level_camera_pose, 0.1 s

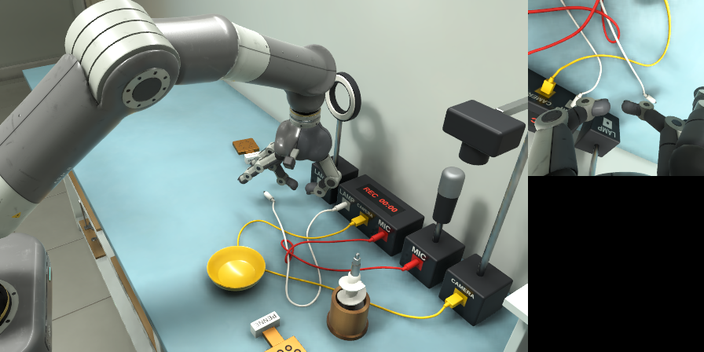R 81 611 827, 1 100 7, -91 -2 41, 17, tips 0 -21 158, 30 124 157, 0 19 160, -30 124 157. Base. Camera 689, 0 57 82, 100 0 0
R520653457501600507409498541017t500500500i500500500m500500500r500500500 B500500500

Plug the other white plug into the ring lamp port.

R517653460497600507402496517017m500499500r500500501
